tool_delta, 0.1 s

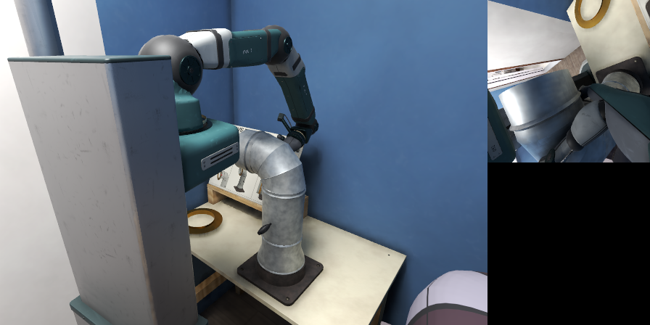R 79 315 817, -41 -23 -89, -41 91 -4, 96, tips 20 -21 119, 22 112 117, 8 112 120. Base. Camera 707, -1 37 93, 100 2 0

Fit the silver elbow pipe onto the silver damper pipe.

R504496501501500502500t498535507i499487504m496490502 B500500500
